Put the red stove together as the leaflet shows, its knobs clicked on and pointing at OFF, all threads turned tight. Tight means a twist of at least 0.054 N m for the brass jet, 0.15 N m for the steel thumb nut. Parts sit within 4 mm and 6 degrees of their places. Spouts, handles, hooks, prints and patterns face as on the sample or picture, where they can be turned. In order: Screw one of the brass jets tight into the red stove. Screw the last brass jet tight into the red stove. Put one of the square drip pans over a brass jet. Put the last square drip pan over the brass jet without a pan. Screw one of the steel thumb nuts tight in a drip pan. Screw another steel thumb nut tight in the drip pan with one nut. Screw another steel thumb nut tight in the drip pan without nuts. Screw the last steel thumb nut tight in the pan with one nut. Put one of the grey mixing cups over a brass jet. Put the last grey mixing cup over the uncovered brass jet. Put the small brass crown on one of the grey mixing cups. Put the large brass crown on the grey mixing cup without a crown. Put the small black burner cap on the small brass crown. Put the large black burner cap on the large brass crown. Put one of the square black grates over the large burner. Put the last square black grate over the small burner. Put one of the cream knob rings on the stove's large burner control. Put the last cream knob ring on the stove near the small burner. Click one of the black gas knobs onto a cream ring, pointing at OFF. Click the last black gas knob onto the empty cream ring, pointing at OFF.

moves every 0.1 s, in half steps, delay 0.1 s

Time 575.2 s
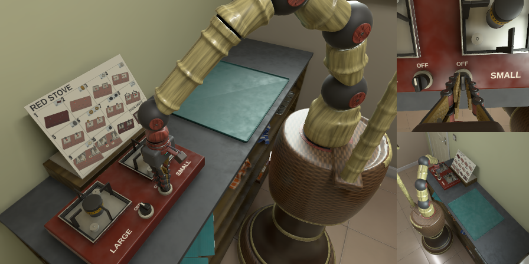C543 R468676381499600499553501585011e546539406

hold
hold
hold
R504500502
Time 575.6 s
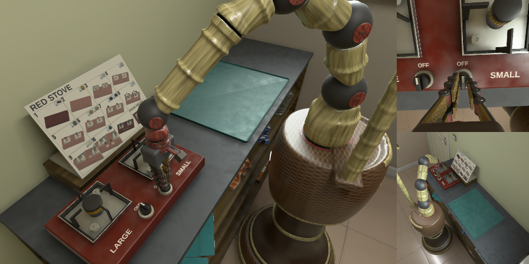C543 R468675381499600499553501585020e547539406

hold
hold
hold
hold
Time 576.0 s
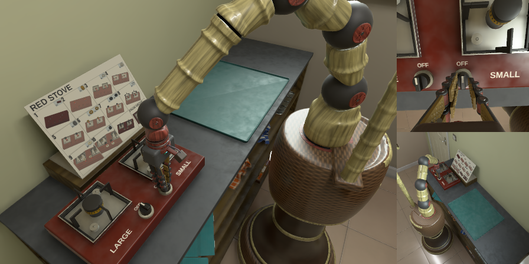C543 R468676381499600499553501585023e546539406

hold
R503484501
R503470501500500500540
R504448495500500500540
R508430486500500500540
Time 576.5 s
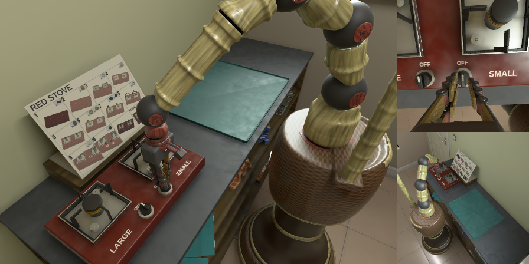C543 R468672381499600499553501585023e548538406

R509412469500500500540
R515402454500500500540
R516404449500500500540
R514414450500500500540
